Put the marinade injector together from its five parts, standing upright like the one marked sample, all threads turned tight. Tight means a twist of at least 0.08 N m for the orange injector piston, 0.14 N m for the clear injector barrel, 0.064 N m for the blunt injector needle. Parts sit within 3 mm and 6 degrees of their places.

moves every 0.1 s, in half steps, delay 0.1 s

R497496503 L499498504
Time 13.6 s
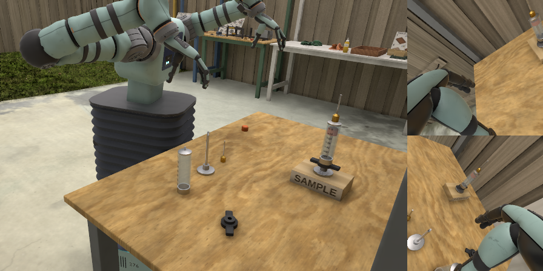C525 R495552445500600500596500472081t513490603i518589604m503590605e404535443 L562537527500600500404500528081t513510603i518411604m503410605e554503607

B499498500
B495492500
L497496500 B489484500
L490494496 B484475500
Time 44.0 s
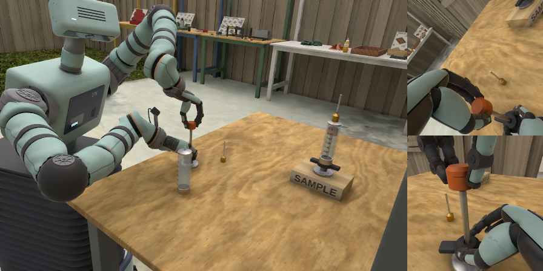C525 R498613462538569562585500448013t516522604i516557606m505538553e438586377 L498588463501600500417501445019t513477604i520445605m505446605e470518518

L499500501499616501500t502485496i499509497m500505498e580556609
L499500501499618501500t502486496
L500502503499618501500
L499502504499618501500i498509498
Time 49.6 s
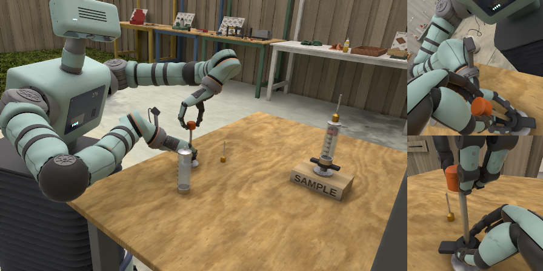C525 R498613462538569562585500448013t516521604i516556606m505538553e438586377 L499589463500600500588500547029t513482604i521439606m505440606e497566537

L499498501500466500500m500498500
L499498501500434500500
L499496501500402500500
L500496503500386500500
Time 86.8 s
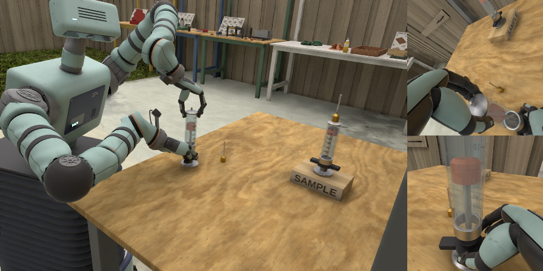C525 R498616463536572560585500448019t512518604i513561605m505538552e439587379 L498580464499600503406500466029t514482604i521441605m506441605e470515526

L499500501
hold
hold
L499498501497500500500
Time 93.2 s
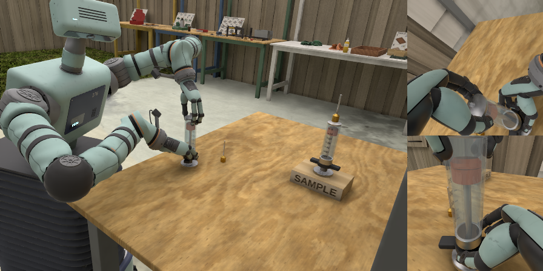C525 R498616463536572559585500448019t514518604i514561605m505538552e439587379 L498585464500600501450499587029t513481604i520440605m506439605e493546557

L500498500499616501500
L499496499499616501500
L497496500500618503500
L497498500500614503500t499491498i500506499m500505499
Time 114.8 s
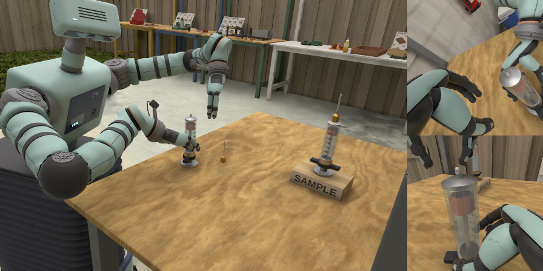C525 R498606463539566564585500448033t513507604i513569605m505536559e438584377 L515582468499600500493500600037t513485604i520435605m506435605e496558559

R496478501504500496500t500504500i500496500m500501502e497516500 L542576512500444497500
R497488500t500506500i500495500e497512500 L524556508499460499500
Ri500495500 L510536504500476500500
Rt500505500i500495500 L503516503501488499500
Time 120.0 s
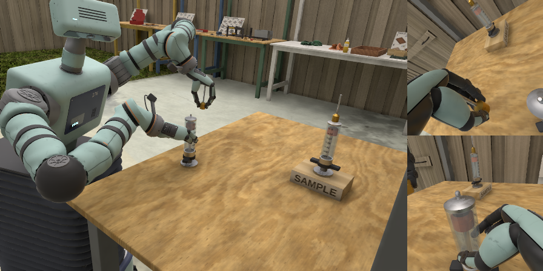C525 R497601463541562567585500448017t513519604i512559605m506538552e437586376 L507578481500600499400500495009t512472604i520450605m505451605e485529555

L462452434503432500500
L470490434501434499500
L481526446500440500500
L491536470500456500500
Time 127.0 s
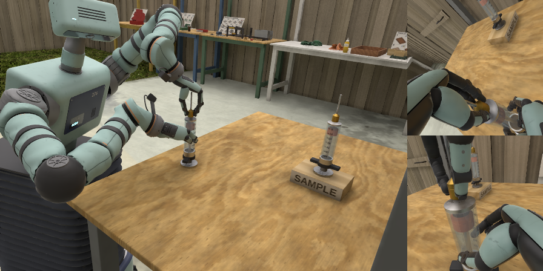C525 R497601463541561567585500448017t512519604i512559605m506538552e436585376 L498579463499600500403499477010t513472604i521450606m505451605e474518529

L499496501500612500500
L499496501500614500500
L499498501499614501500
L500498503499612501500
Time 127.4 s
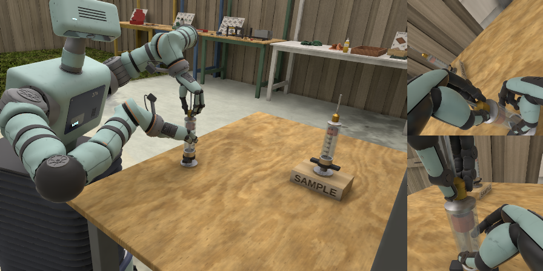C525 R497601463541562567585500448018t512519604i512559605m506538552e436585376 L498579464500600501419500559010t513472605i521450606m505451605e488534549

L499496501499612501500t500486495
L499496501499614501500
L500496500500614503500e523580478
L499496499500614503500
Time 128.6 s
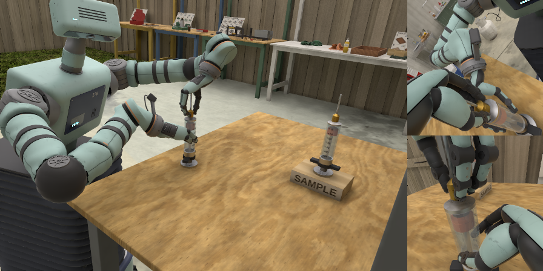C525 R497601463541562567585500448018t512519604i512559605m506538552e437586376 L498579464500600501570500572015t513475605i521447606m505448605e497562541

L497496503500390500500t500505500i500494500m500493500
L499496501497386500500t500503500i499496500m500495500
L497496500497386500500
L497496500497388500500i499500500
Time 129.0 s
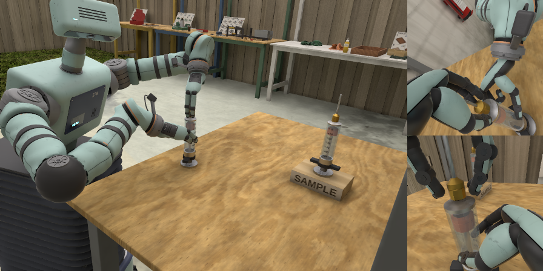C525 R497601463541562567585500448017t512519604i512559605m506538552e436586376 L498579464500600501495499600025t513479605i520442606m505442606e496557555

L497496500497386500500
L497498500500386500500i500501500
L497498500500386500500i500500499
L497496500500386497500
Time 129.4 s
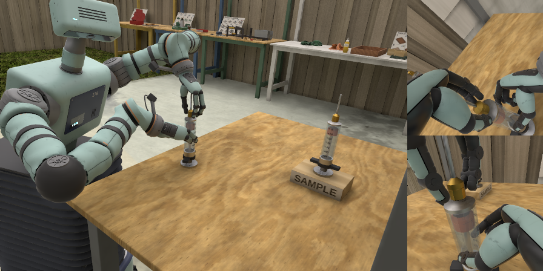C525 R497601463541562567585500448017t512519604i512559605m506538552e436586376 L498579464499600500421499561025t513479605i520442606m505442606e491539554

L499496501501386499500
L499496501501386499500t500497500i500502500m500502500
L499496501503386497500t500494500i500504500m500506500
L499494501503386497500i500504500
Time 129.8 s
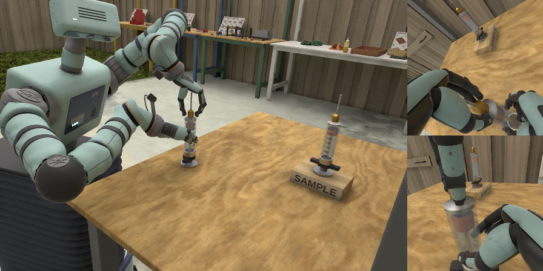C525 R497601463541561567585500448017t512519604i512559605m506538552e437586376 L498579464499600500402498480022t513478605i520443605m505443606e479521536

L499494501500408497500t500494500i500505500m500506500
L497494500500440497500t500498499i500505500m500506499e469500444
L499494501501468499500t500500499i500505500m500506499
L500496503t501497499i500501500m500501499
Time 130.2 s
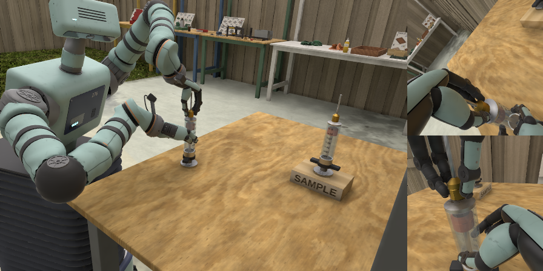C525 R497601463541561567585500448017t512519604i512559605m506538552e437586376 L498579464500600500430500428013t512474605i520448606m505449606e466515518

L499496501500498500500t501490498i500502499m500502499
Lt502485496i499503498m500504498
L499496501500502500500t502484495i499506498m499507497
L500496503500516500500
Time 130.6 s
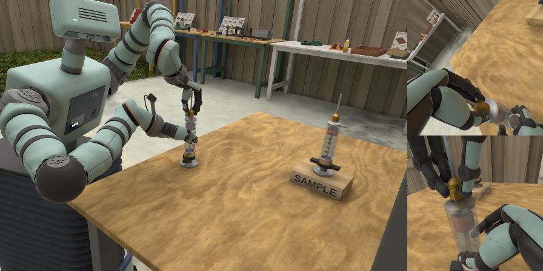C525 R497601463541561567585500448017t512519604i512559605m506538552e437586376 L498579463500600500432500427011t512472604i520448605m506449606e465515516

L500496503500534500500
L499498504500564500500i499507498m500507497
L499498504500594500500
L500498503499610501500
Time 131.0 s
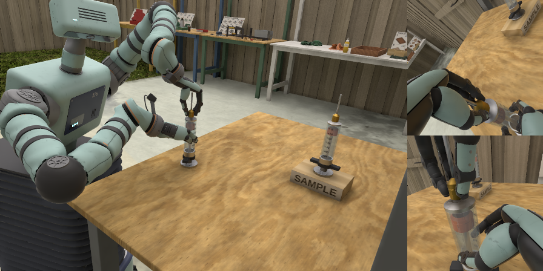C525 R497601463541561567585500448017t512519604i512559605m506538552e437586376 L498579463500600501410500457010t512471604i520448605m505450605e469515523

L500496503499614501500e583574604
L500496503499612501500
L500498500499612501500
L499498501499614501500
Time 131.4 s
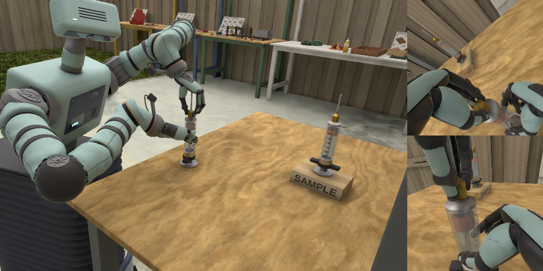C525 R497601463541562567585500448017t512519604i512559605m506538552e436585376 L498579464500600501408499540010t513472604i520448605m505450605e485529545

L499496501499614501500
L500498500499614501500
L500498500499612501500
L497496500500612503500
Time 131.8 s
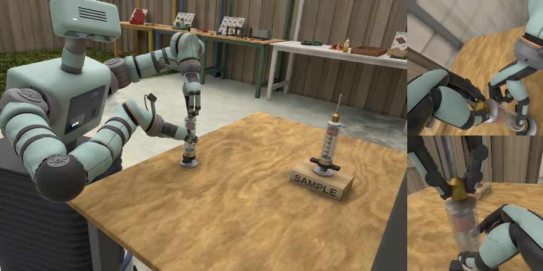C525 R497601463541562567585500448017t512519604i512559605m506538552e436585376 L498579464501600501471499596010t513472604i520448605m505450605e494549557

L497496500500614503500
L497496497500614503500
L496498499500612503500t501489497i499506498m500505498
L494496497500592503500t500495499i499503499m500502499
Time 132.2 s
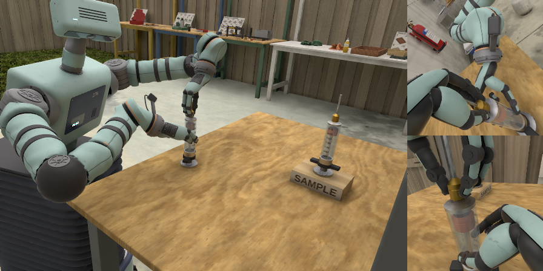C525 R498601463541562567585500448017t512519604i512559605m506538552e437586376 L498579464501600500553499585010t513472604i520448605m505450605e497561550

L494496497500562503500t500501500i500499500m500499500
L494496500501518501500t500501500
L496496501500476500500t500501500i500498500m500498500
L497498503500436500500t500502500i500497500m500498500
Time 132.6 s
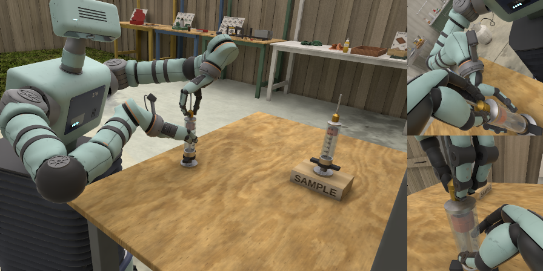C525 R497601463541561567585500448017t512519604i512559605m506538552e437586376 L498579463500600500579500561013t513474605i520447606m505449605e497562540

L499498504501404501500t500504500i500495500m500495500
L499496501500390500500t500505499m500494500
L497496500500386500500i500498500
L497496500499386501500t500502500m500498500
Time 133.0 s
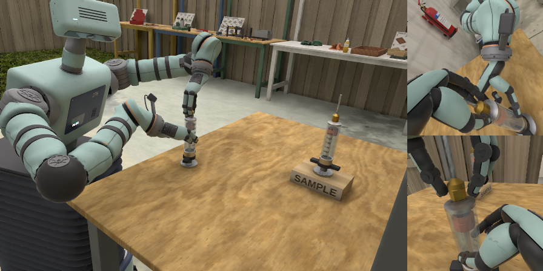C525 R497601463541562567585500448017t512519604i512559605m506538552e437586376 L498579464500600501516499599023t512478604i520442605m505443605e497559553

L497496500497388500500e481438515
L497498500499386499500
L497498500500386500500
L497496500500386500500
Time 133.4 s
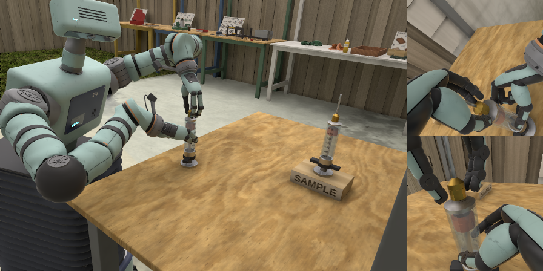C525 R497601463541562567585500448017t512519604i512559605m506538552e437586376 L498579464499600501436499577025t512479605i520442605m505442605e492544556

L497496500500384497500
L497496500500384497500
L499494501501386499500t500497500i500502500m500502500
L500494503503386497500t500494500i500506500m500505500
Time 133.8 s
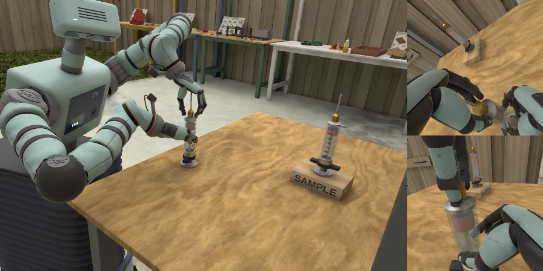C525 R497601463541561567585500448017t512519604i512559605m506538552e437586376 L497580463499600499400499501024t512479605i520442605m505442605e482525541

L499496501503388497500t500494500m500505500
L499494501501408499500t500494500i500506500m500506500
L499494501501438499500t500495500i500506500m500506500
L499496501501468499500t501500500i500503500m500506500
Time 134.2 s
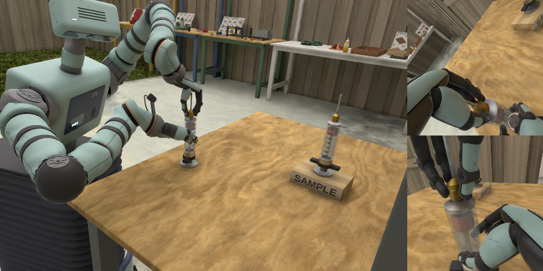C525 R497601463541561567585500448017t512519604i512559605m506538552e437586376 L498579463499600500426499433013t512474605i520448606m505448606e467515520

L499496501t501496499i499503499m500502499
L500496503499498499500t502490497i499504498m500503498
Lt502485495i498506498m500505497
Lt503484495i498507498m499506497
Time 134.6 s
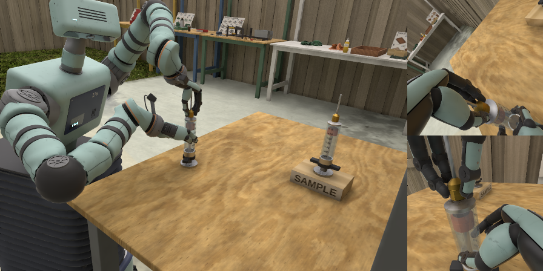C525 R497601463541561567585500448017t512519604i512559605m506538552e437586376 L498579463500600500432500427011t512473605i520449606m506450606e464514516

L499496501500516500500i498508497m499507496
L499496501500536500500m499507497e528508529
L499496504500564500500
L499496504500594500500
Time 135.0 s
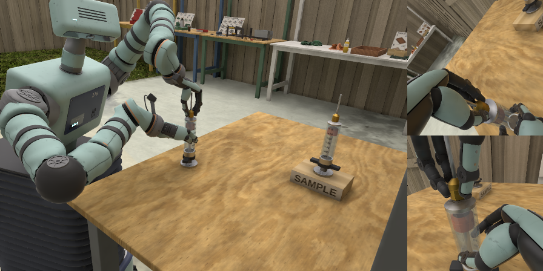C525 R497601463541561567585500448017t512519604i512559605m506538552e437586376 L498579463500600500419500442010t513472605i520449606m505451605e467515519

L500496503500610500500e581554599
L500496503499612501500
L500496503499612501500t500486495
L499496501499612501500
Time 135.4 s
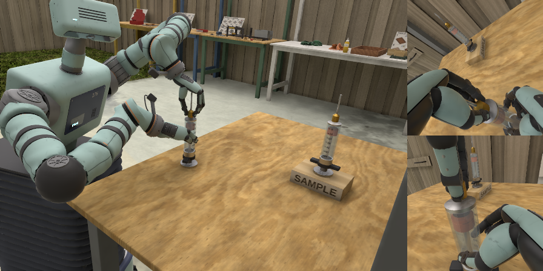C525 R497601463541562567585500448017t512519604i512559605m506538552e437586376 L498579463500600501402500520010t513472605i520449606m504451605e482524540

L499496501499612501500
L499496501499614501500
L499496501499614501500
L500496500499614501500t499486495
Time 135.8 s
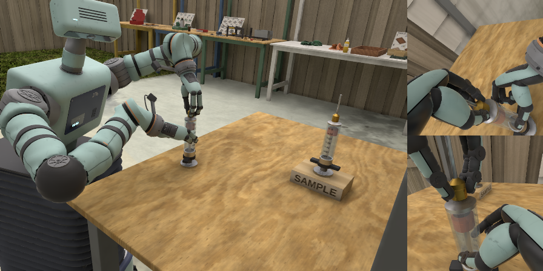C525 R497601463541562567585500448017t512519604i512559605m506538552e437586376 L498579464500600501451499587010t513472605i520449606m504451605e492544556

L499496499499614501500
L497496500500614503500
L497496500500614503500
L496496499500612503500t499488496i499508498m500505498
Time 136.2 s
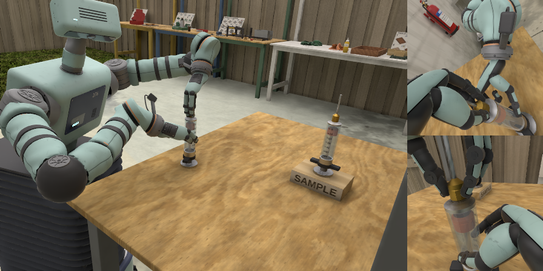C525 R498601463541562567585500448017t512519604i512559605m506538552e437586376 L498579464501600501535499594009t513472604i520449606m504451605e497559554

L494496497500590503500t499495499i500503499m500502499
Rt503533487i506470488 L494496497501560501500t500501500i500499500m500499500
L496496499501518501500t500501500m500499500
L497496500501478501500t500502500i499498500m500498500
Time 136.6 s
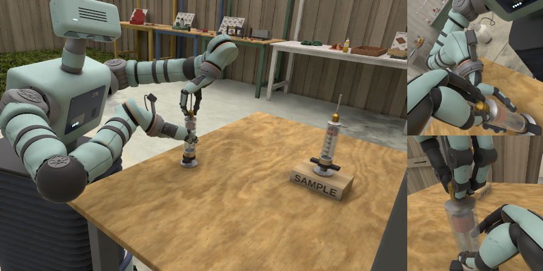C525 R497601463541562567585500448017t512519604i512559605m506538552e437586376 L498579463500600500580500560012t513473605i520448606m504450606e497562540

L497496503500436500500t500502500i500498500m500498500
L497498503500404500500t500504500i500496500m500495500
L497498503500390500500t500505500i500495500m500494500
L499496501500388500500t500503500i500497500m501495500
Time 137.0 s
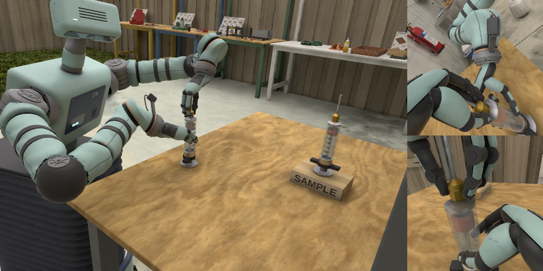C525 R497601463541562567585500448017t513519604i512559605m506538552e437586376 L498579464500600501537499593019t513477605i520445606m504446606e497561549

L497496500497388500500
L496496501497386500500
L496496501500386500500
L497496500500386500500
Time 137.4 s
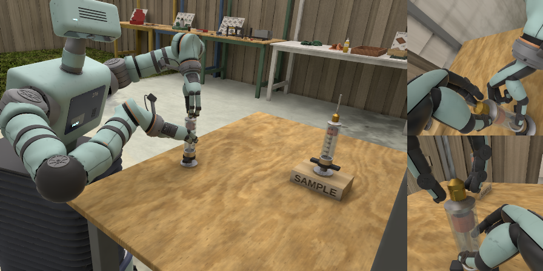C525 R497601463541562567585500448017t513519604i512560605m506538552e437586376 L498579464499600501454499589024t512479605i520442606m505442606e493548558

L499496499499386499500
L499496499499386499500
L497496500501384499500
L499496501503384497500t500496500i500503500m500502500
